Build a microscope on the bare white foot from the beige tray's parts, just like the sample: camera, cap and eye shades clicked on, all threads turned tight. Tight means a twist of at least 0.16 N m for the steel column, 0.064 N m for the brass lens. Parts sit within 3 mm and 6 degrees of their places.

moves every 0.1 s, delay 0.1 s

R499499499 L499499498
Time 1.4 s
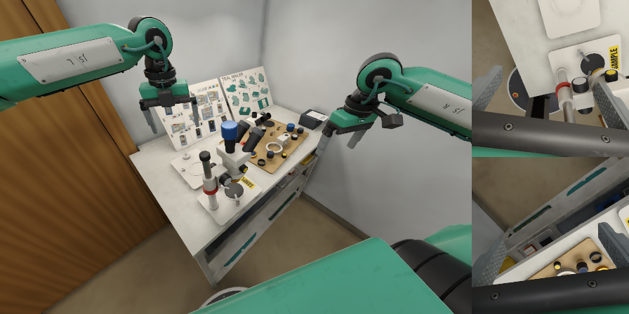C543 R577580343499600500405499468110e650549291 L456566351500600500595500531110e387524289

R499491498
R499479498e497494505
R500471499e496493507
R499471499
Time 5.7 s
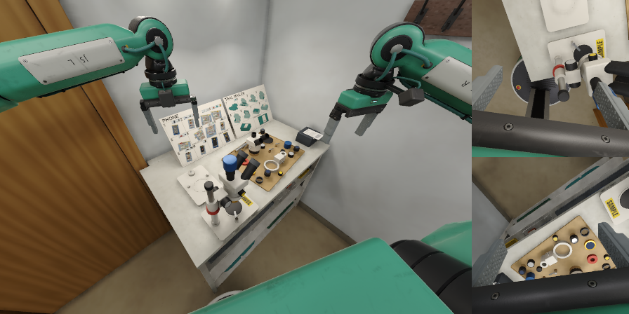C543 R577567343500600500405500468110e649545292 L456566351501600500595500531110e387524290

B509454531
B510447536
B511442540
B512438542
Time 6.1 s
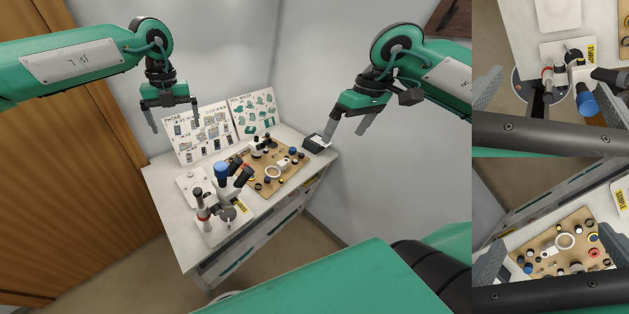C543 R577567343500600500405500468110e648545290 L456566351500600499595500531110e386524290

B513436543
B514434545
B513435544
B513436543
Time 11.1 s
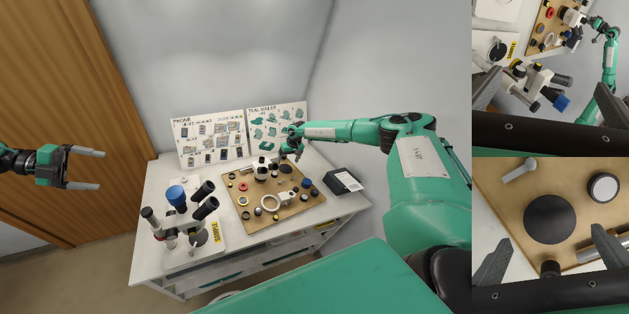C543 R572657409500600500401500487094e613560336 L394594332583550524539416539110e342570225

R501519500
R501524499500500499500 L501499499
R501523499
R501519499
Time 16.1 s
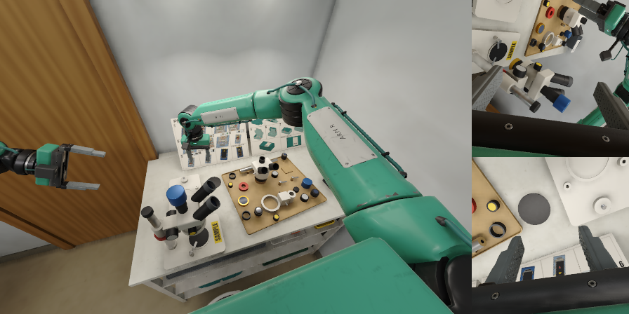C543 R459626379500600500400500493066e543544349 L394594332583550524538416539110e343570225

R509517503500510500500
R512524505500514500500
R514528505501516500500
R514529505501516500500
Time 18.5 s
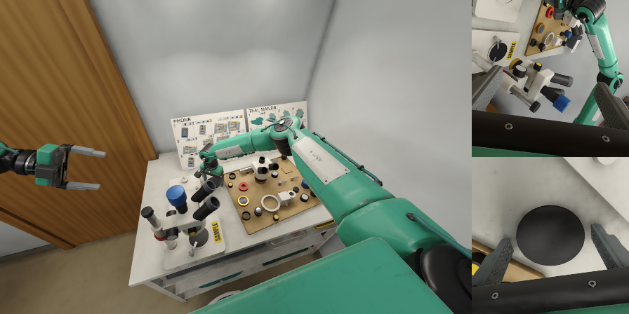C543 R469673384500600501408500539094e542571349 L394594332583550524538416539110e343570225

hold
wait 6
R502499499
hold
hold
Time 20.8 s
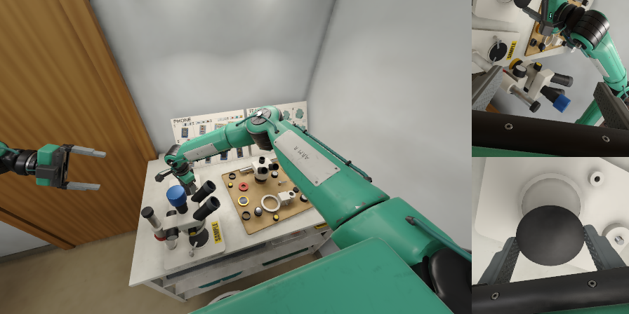C543 R441659361500600500424500565078e522561344 L395594332583550524538416539110e343570225

R500515498
R502504499
hold
hold
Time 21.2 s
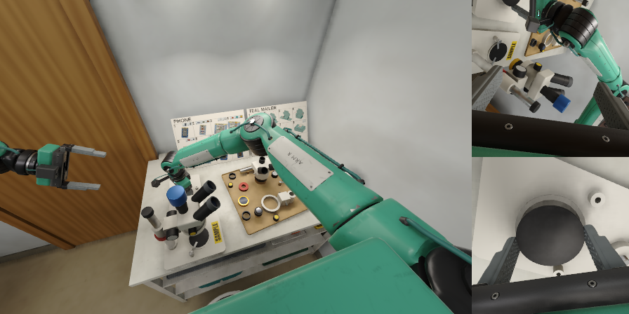C543 R438664359500600500426500567078e519565342 L395594332583550524538416539110e343570225

R500504500500500499500
R501509500500500498500
R501509499500500498500
R501505500
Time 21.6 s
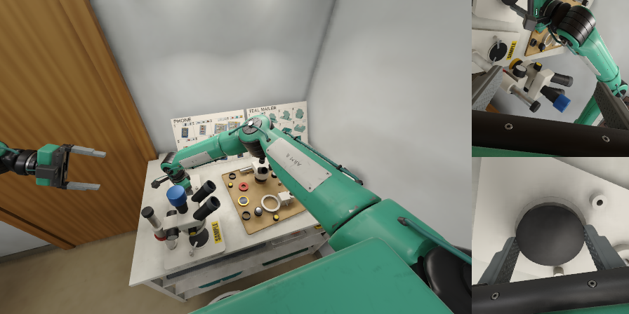C543 R438667359501600500426501567078e518568341 L395594332583550524538416539110e343570225

R502504499
R502504499
hold
hold
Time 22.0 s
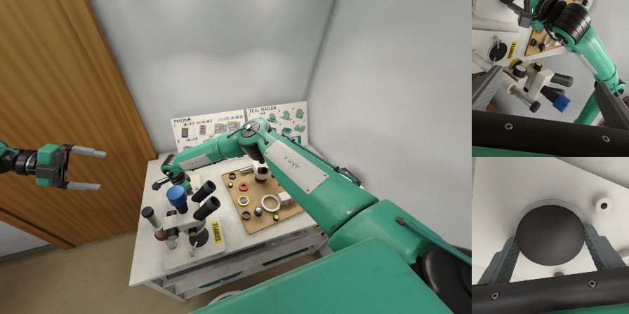C543 R438669359502600500426501567078e517569341 L395594332583550524538416539110e343570225

hold
R501499500500500500517
hold
hold
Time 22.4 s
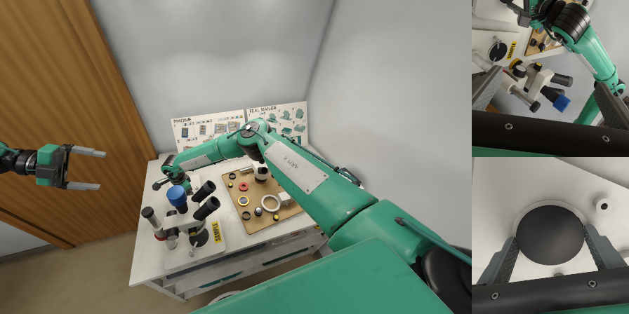C543 R438669359502600500426501567090e517569341 L395594332583550524538416539110e343570225

hold
R501495499
R501488499
R501483499
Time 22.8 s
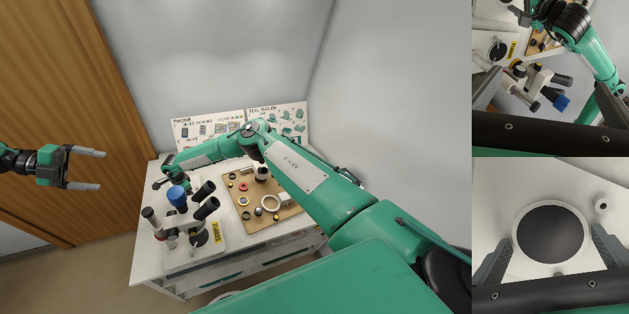C543 R438667359502600500426501567095e517568341 L395594332583550524538416539110e343570225

R501481499
R501485499
R502492500
hold
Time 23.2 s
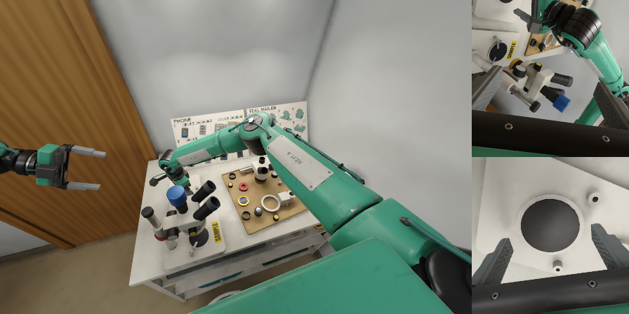C543 R438661359502600500426501567095e518564342 L395594332583550524538416539110e343570225

hold
R501499499
R501491497500501500460
R501478495500504500460
R502467491499509501460
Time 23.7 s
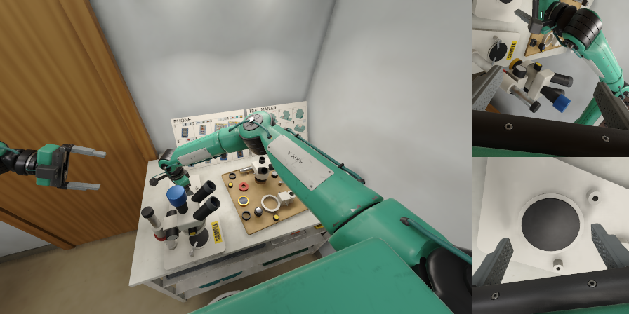C543 R438660359502600500427501568089e519563342 L395594332583550524538416539110e343570225

R504463484498514502461e508472503
R505463481497518502500
R506465481497519501500
R509468483497519501500
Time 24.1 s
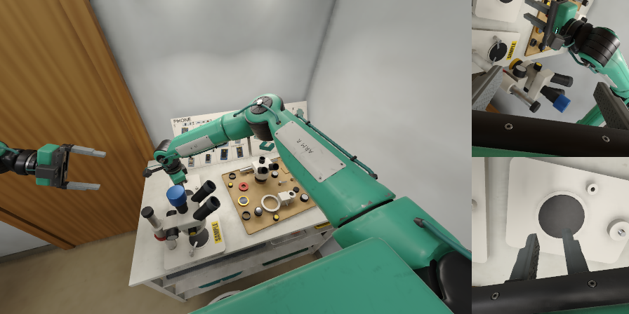C543 R439646353500600498441502580028e523551344 L395594332583550524538416539110e343570225

R513472486497518500500
R518477490496518500500
R523481494496519499500
R527485497496519499500
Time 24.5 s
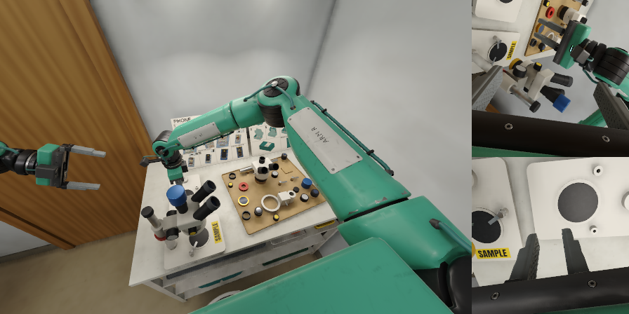C543 R444634347498600493465506593028e530541345 L395594332583549524538416539110e343570225

R530489499496518498500e524488503
R534492502496518498500e526490503
R536495504496518498500e529495504
R539497505495518498500e531495503
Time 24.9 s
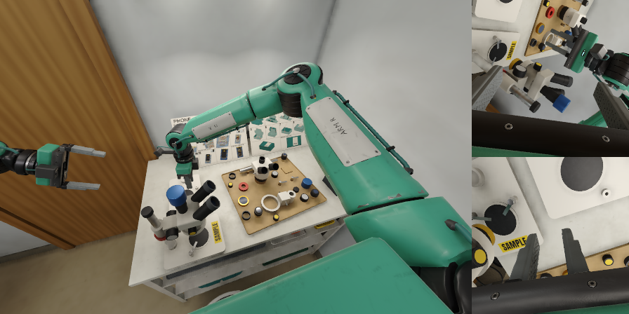C543 R456629347498599488492512599028e542535347 L395594332583550524538416539110e343570225

R541499506495518497500e532498503
R541499507495518497500e532499502
R541499507496518497500
R541499507496518497500
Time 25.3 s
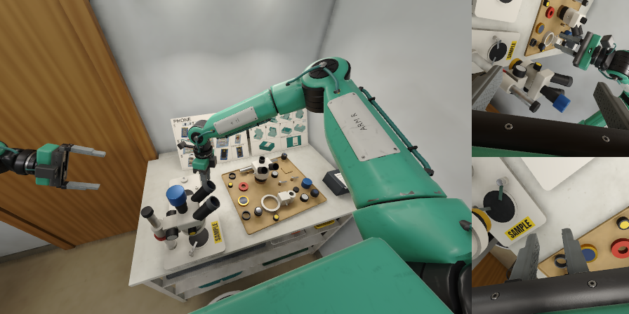C543 R472629350498598482519518596028e556533348 L394594332583550524538416539110e343570225

R541499507495518497500
R541499507495518497500
R540499507496518497500e536507497
R540499506496518497500e537511496
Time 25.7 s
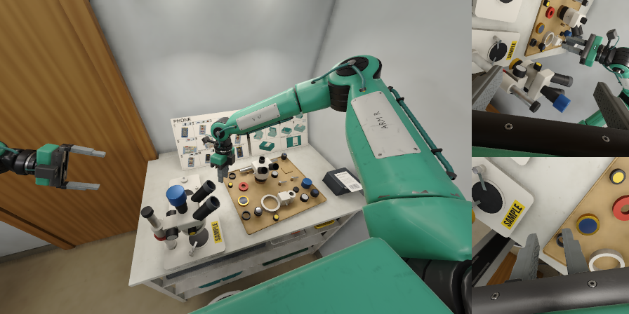C543 R489628354496597476545523586028e572532347 L394594332583550524538416539110e343570225

R540500507495518497500e538511494
R540499507495518497500e538515493
R540499507496518496500e538513491
R541499507496518496500
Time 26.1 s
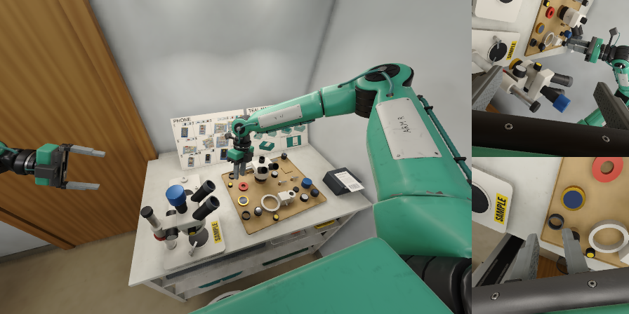C543 R505628357493595471568526569028e589536344 L394594332583550524538416539110e343570225

R540499507496518497500e535513488
R540499507496518497500e534515487
R540500507495518497500
R539499508495518497500
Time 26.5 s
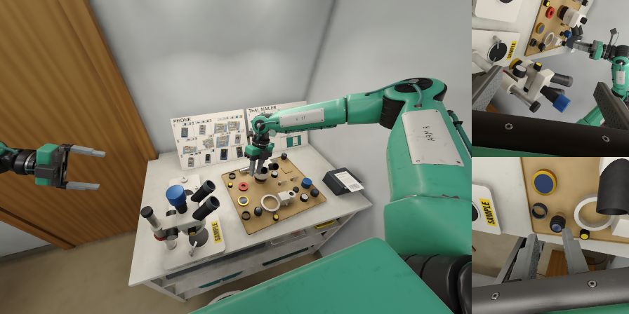C543 R522628361489594468585526547028e605541339 L394594332583550524538416539110e343570225

R538499507496518497500e527510485
R539499507496518497500e527514484
R539500507496518497500
R538501508496518497500
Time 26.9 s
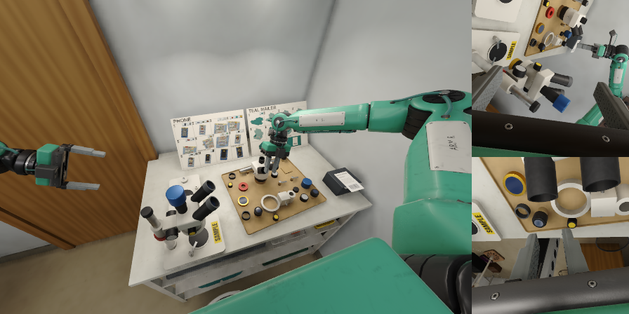C543 R538628364484592465595524520028e618546332 L394594332583550524538416539110e343570225

R536501508496518497500
R533503509495518496500
R529506511495518496500
R525510512495517496500e505512497
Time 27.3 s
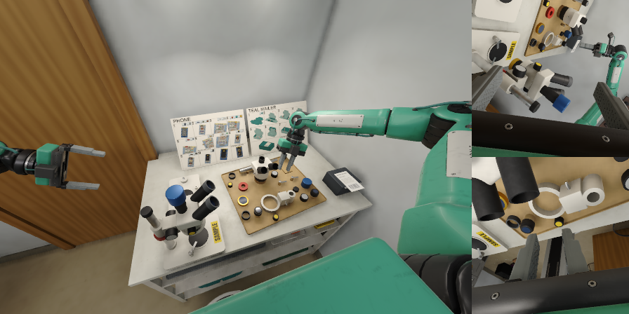C543 R554629369478591464598520492028e627548325 L394594332583550524538416539110e342570225

R520513513494517496500
R514518515494517496500
R506523518494517495500
R500528519493517495500
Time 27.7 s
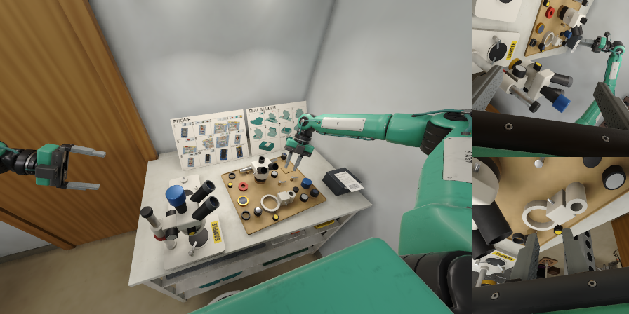C543 R562635375474589462593513466028e627553325 L394594332583550524539416539110e342570225

R495532520493516495500
R494534515494513496500
R494534505497508497500
R496526498
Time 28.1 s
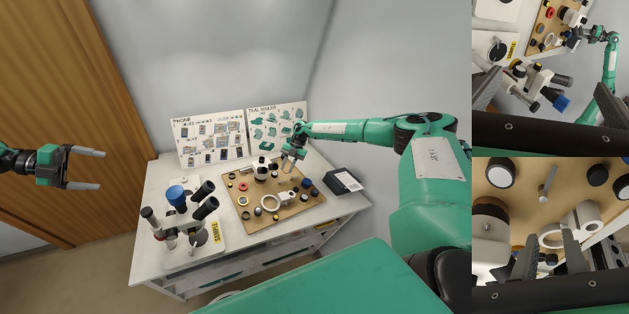C543 R561648383471586459583501445028e618559333 L394594332583550524539416539110e343570225

R498512497500501500500
hold
hold
hold
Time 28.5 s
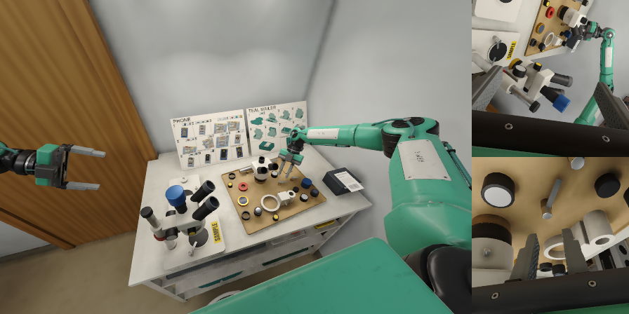C543 R560655383471586459581500442028e616562335 L394594332583550524539416539110e342570225

hold
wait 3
R497512496501501500500
R495525493
R495527492500501500500e490510506
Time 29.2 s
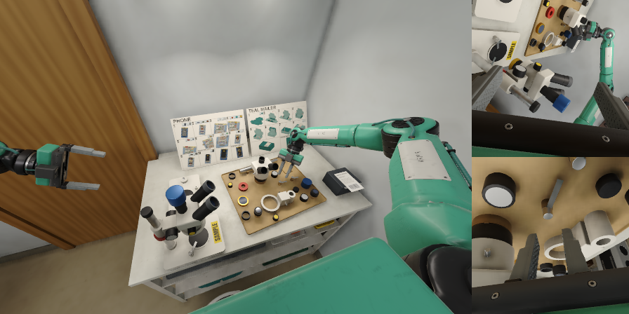C543 R559659382470587460581500441028e615565335 L394594332583550524538416539110e342570225

R496521494e490508506
R498511497e493508505
hold
hold
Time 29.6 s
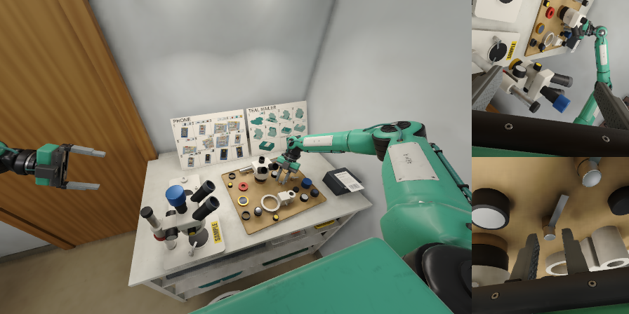C543 R558666381470586460581500441028e613566336 L394594332583550524538416539110e343570225

R501498499500500500472
hold
hold
hold
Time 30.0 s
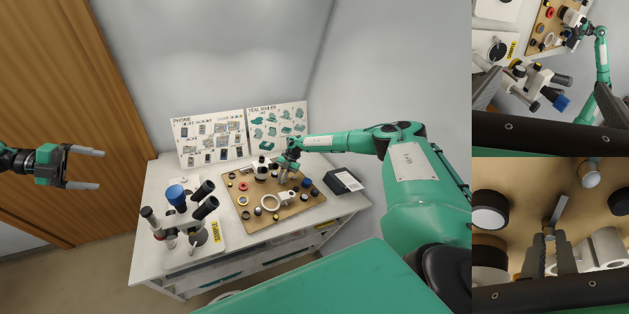C543 R558666381470586459581500441013e613566336 L394593332583550524539416539110e342570225

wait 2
R500486500
R500471502
R502460510
R503455516
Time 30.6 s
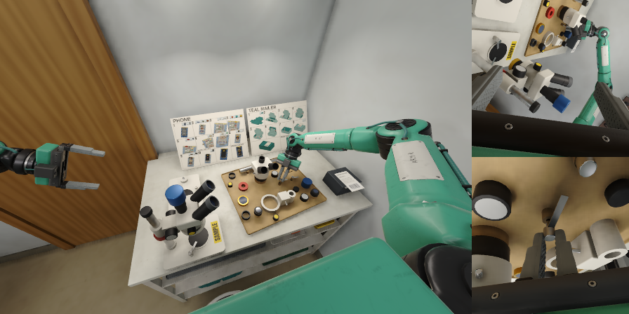C543 R558660381470586460581500441013e615563335 L394593332583550524538416539110e342570225

R502451518500501500500
R501450514500503499500
R496448507500504499500e502477497
R489450500501505500500e503478497
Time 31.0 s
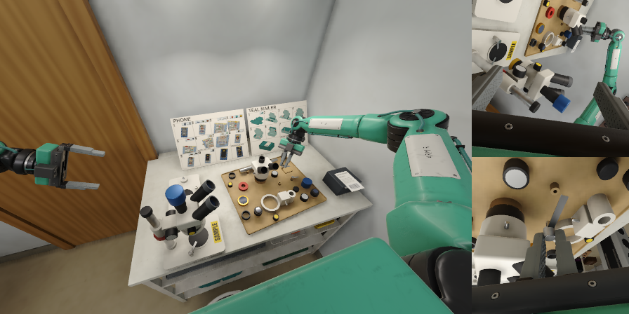C543 R558640388470587460579500439013e616556334 L394593332583550524538416539110e342570225

R473460495501506500500e498482500
R459473492500507500500e491488505
R449485490500506500500e483492511
R447493490500506500500e481496512
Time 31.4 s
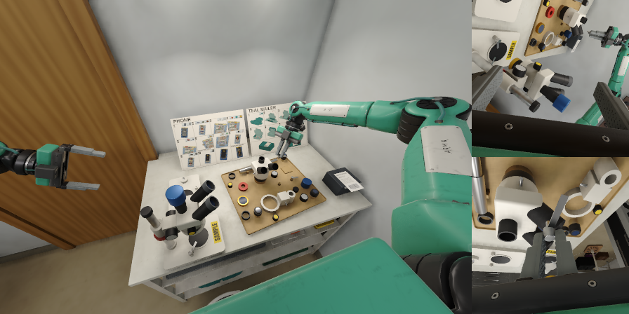C543 R548624387467587464574500433013e616548334 L394594332583550524539416539110e342570225

R446497489500506501500e477496514
R447499489500505501500
R447499489500505500500
R447499489500505500500
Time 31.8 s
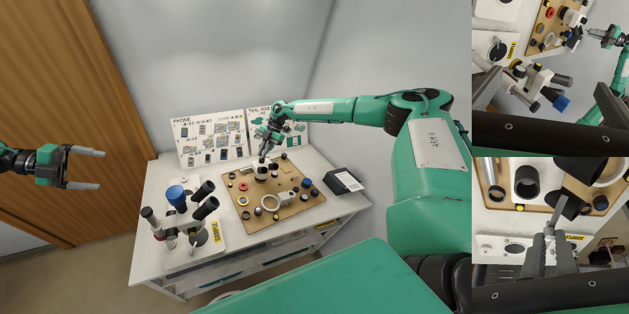C543 R525622383464587466568500427013e608545338 L394594332583550524538416539110e343570225

R446499489501505501500
R447499489501505501500
R448499489500506501500
R448499490500506500500e462496512
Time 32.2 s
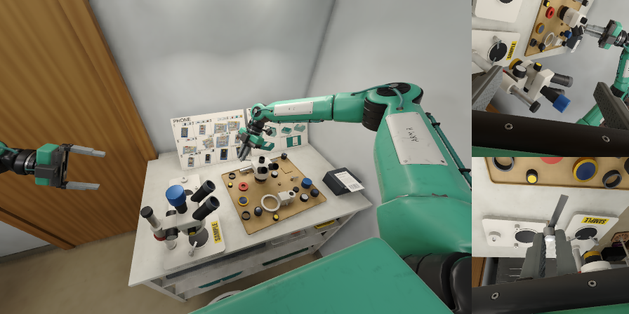C543 R502623378462587469563500422013e595544344 L394594332583550524538416539110e343570225

R448499490500505500500e459495511
R447499490500505501500
R447499489501505501500
R448499489501505500500
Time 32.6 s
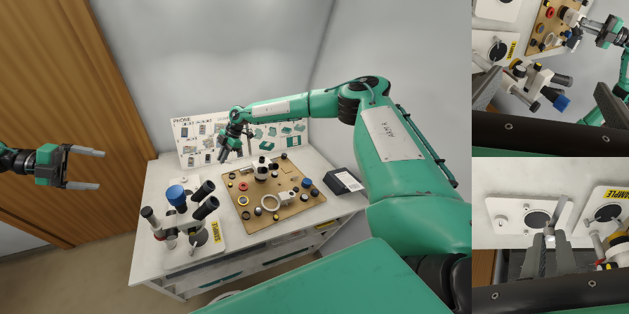C543 R476623373459587472555499417013e575542349 L394594332583550524538416539110e343570225

R448498489500506500500
R448499489500506501500
R448499490501505501500
R449499490501505501500
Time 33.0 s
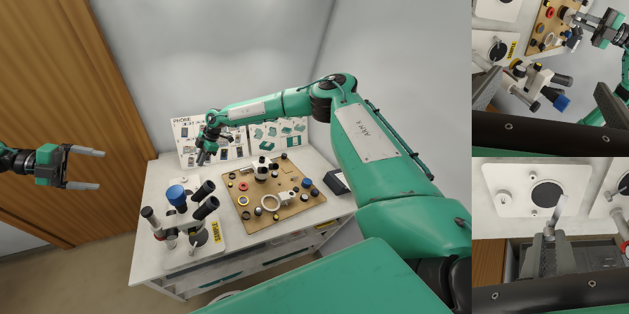C543 R456622369458587476549499413013e561542350 L394594332583550524538416539110e343570225

R449501489500506501500
R450504489500506500500
R452513490500506500500
R457523491500506501500
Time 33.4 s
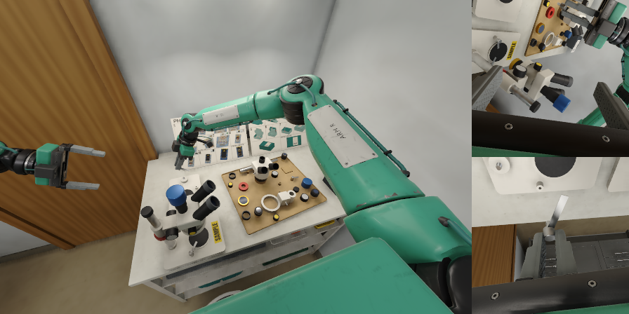C543 R434624365456587479542500409013e541543348 L394594332583550524538416539110e343570225

R471537494500507501500
R487545497501507501500
R497548499501505501500
R501546500500504501500
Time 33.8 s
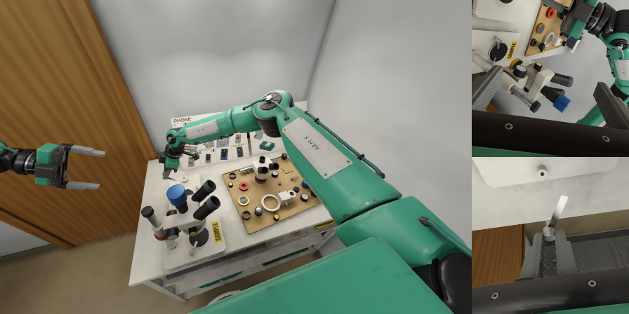C543 R421638362454587483533500406013e528552346 L395594332583550524538416539110e344570225

R502539500
R502532499
R502518499
hold
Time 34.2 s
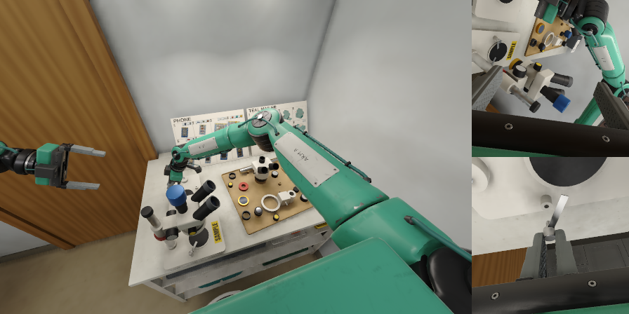C543 R420656362452587485530500405013e525564345 L395594332583550524538416539110e343570225

hold
hold
R501499499
hold
R501500499500500501500
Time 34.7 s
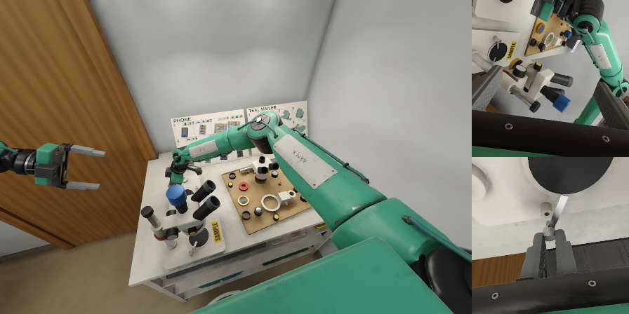C543 R420657362453587485530500405013e524565345 L395594332583550524538416539110e343570225

R502501500499501502500
R503503500
R502504500
R501504499
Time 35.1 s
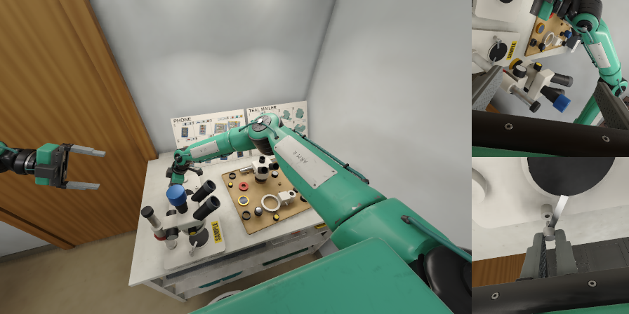C543 R421659362451586485529499404013e525567345 L395594332583550524538416539110e343570225

R501505498
R501504499
hold
hold
